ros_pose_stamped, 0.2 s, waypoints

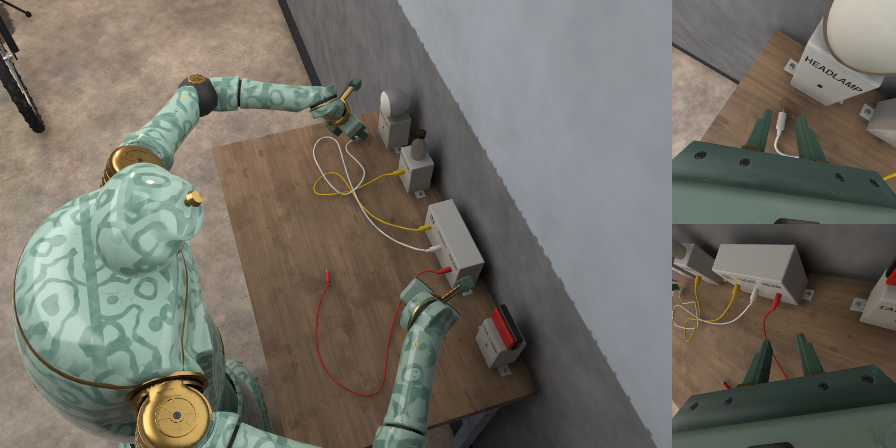R 600 -62 111, 37 51 -77, 54 -80 -27, 34. L 625 479 43, 51 19 -84, 32 -95 -2, 34. Base. Camera 241 -531 1226, 17 52 -84, 95 -30 0
right_pose: {position: {x: 0.6004, y: -0.0621, z: 0.1109}, orientation: {x: -0.913, y: -0.233, z: -0.260, w: 0.213}}
right_gripper: {position: 0.0341}
left_pose: {position: {x: 0.6254, y: 0.4791, z: 0.0426}, orientation: {x: -0.947, y: -0.151, z: -0.278, w: 0.055}}
left_gripper: {position: 0.0337}
base: {forward: 0.0000, left: 0.0000, turn_left: 0.000}

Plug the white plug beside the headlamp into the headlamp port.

right_pose: {position: {x: 0.5632, y: -0.1132, z: 0.1309}, orientation: {x: -0.834, y: -0.450, z: -0.245, w: 0.204}}
left_pose: {position: {x: 0.6247, y: 0.4793, z: 0.0413}, orientation: {x: -0.947, y: -0.150, z: -0.278, w: 0.056}}
base: {forward: 0.0001, left: 0.0000, turn_left: 0.000}
